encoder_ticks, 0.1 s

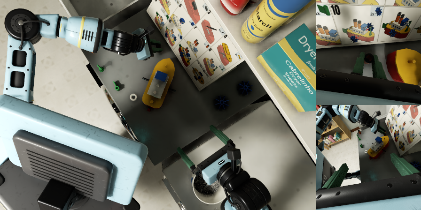R joints 101 43 -30 108 -67 89 -6, 458 -144 317, 5 80 -60, 97 -18 -17, 110. L joints 129 48 -115 102 -111 36 38, 630 206 35, 56 -32 -77, -49 -87 1, 20. Torso joints 380. Base. Camera 405 -33 1069, 5 6 -100, 73 -69 0
3202,2535,1707,3280,1287,3064,1984,110,3515,2599,740,3208,785,2459,2475,20,380,0,0,2048

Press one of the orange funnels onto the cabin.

3202,2535,1707,3280,1287,3064,1984,110,3515,2599,740,3208,785,2459,2476,9,380,0,0,2048
